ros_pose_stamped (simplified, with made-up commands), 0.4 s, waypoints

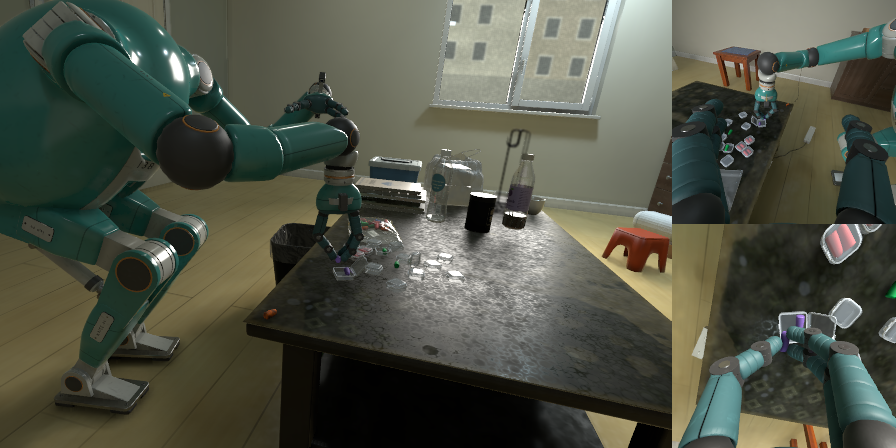R 584 -155 55, 6 1 -100, 97 23 6, 4, tips 0 -11 145, 12 11 146, -12 11 147. L 502 149 326, 4 -97 -24, -100 -5 4, 126, tips 0 75 145, 12 -74 147, -12 -74 147. Camera 577 -879 337, 0 96 -29, 100 2 7
right_pose: {position: {x: 0.5845, y: -0.1554, z: 0.0553}, orientation: {x: 0.619, y: 0.785, z: 0.024, w: 0.019}}
right_gripper: {position: 0.0045}
right_thumb: {thumb_x: 0.0000, thumb_y: -0.0108, thumb_z: 0.1451}
right_index: {index_x: 0.0115, index_y: 0.0108, index_z: 0.1461}
right_middle: {middle_x: -0.0115, middle_y: 0.0108, middle_z: 0.1472}
left_pose: {position: {x: 0.5018, y: 0.1489, z: 0.3255}, orientation: {x: 0.579, y: -0.533, z: 0.435, w: 0.437}}
left_gripper: {position: 0.1261}
left_thumb: {thumb_x: 0.0000, thumb_y: 0.0752, thumb_z: 0.1454}
left_index: {index_x: 0.0115, index_y: -0.0741, index_z: 0.1465}
left_middle: {middle_x: -0.0115, middle_y: -0.0741, middle_z: 0.1465}

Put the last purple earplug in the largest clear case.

right_pose: {position: {x: 0.5891, y: -0.1542, z: 0.0439}, orientation: {x: 0.619, y: 0.785, z: 0.026, w: 0.019}}
right_gripper: {position: 0.0038}
right_thumb: {thumb_x: 0.0000, thumb_y: -0.0104, thumb_z: 0.1449}
right_index: {index_x: 0.0115, index_y: 0.0104, index_z: 0.1455}
right_middle: {middle_x: -0.0115, middle_y: 0.0108, middle_z: 0.1461}
left_pose: {position: {x: 0.5019, y: 0.1488, z: 0.3256}, orientation: {x: 0.579, y: -0.533, z: 0.435, w: 0.437}}
